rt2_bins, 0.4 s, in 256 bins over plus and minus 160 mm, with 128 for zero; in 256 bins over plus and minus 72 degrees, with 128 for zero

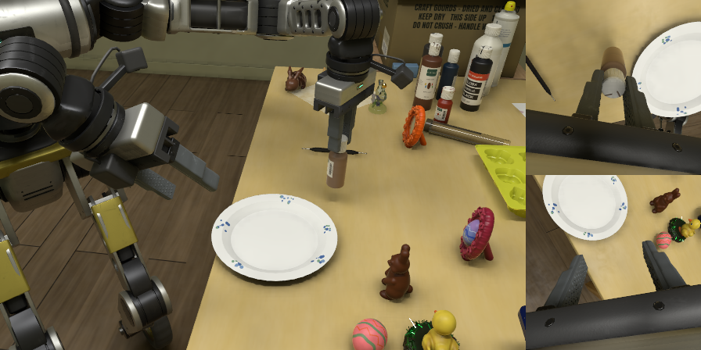R 469 114 208, 13 63 -77, 78 41 47, 65. L 422 429 132, 0 0 -100, 24 -97 0, 24. Camera 879 -76 541, -65 48 -59, 60 80 0

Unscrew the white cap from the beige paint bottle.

0 144 138 100 155 149 108 104 162 69 128 128 128 128 222
